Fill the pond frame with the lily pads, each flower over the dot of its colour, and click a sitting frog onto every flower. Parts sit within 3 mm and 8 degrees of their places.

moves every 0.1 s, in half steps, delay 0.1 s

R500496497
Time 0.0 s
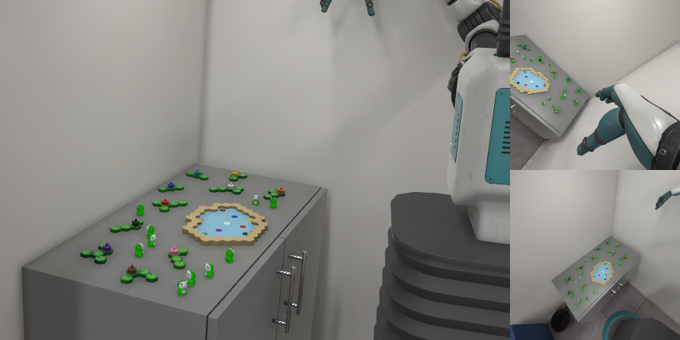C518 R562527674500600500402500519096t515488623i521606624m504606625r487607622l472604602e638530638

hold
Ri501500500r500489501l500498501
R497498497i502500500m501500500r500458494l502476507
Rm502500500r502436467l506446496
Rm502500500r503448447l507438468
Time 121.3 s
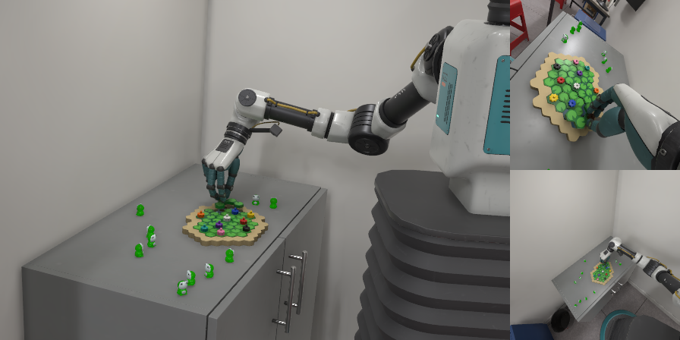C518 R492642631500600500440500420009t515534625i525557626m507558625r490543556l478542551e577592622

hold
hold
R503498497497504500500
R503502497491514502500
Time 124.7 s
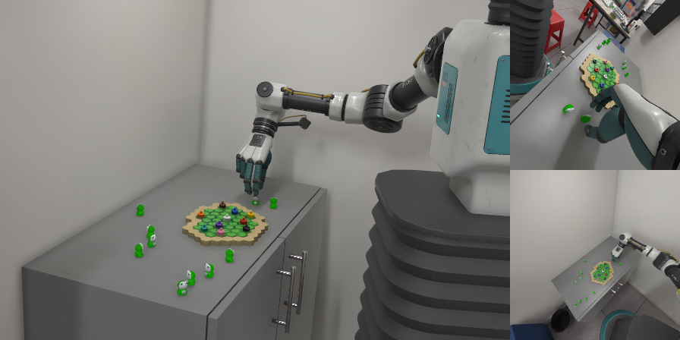C518 R513642650499600499464499407035t515522624i524572625m506572626r490540565l478539558e585581632

hold
hold
hold
R500508497t500505500i500495500m501494500
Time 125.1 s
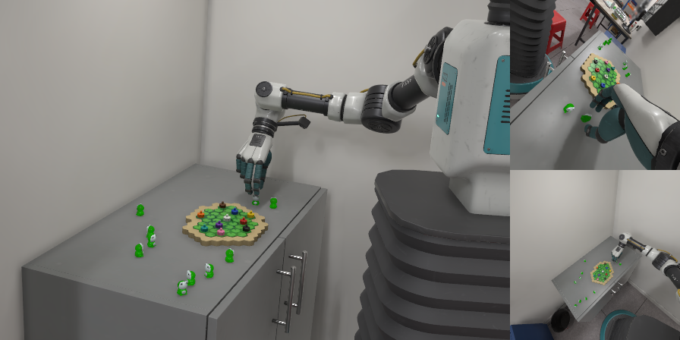C518 R513642650500600500465500406035t515522624i524572625m506572626r490540566l478539559e585581632

R500520497
R499530496t500505500i500495500m500494500
R500528497t500504500i500495500m500494500
R502520496t500504500i500495500m500494500
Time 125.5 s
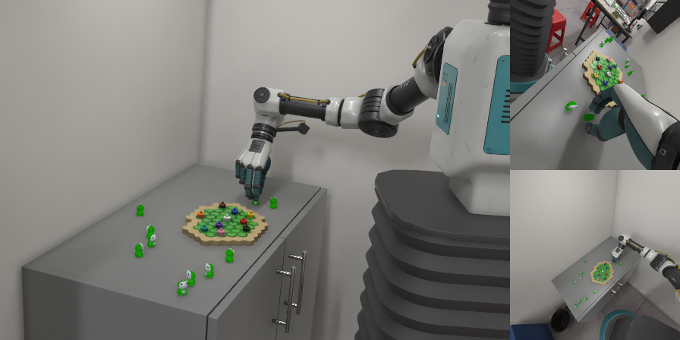C518 R513647650500600499465499406024t515527624i524567625m506565626r490540566l478539559e583583630

R502510499t500504500i500495500m500494500
Rt500504500i500495500m500494499
Rt500505500i500495500m500494500
Rt500505500i500495500m500494500
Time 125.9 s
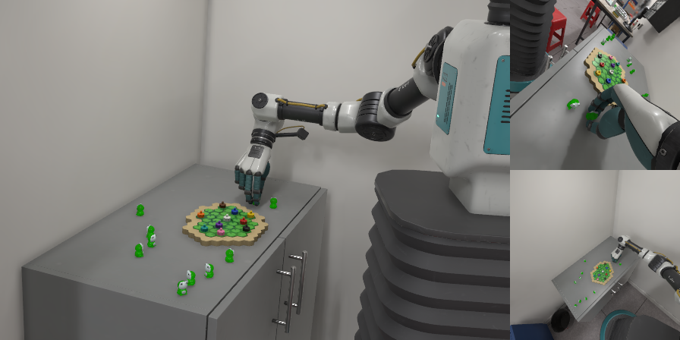C518 R513650650500600499465499406013t515532625i524561626m506558625r490540566l478539559e581585629

Rt500502499i500499499m500499499
R503496497t500507498i499497499m500498498r500500499
Rt501513496i499495498m499496497r500500497l501501498
Rt501515495i498493498m499494497l501501497
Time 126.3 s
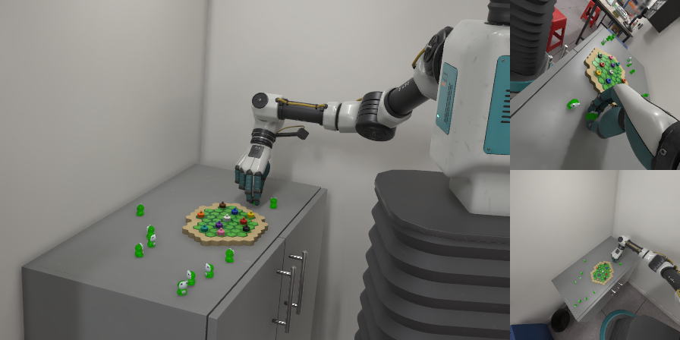C518 R513650650500600500465500406010t515533624i524559626m507556625r490540565l478539559e582585629

R502494496r500500497
R498484489i498491497m500493497r500500497l501501498
R492470475l501501498
R475456444r500500497l500501498
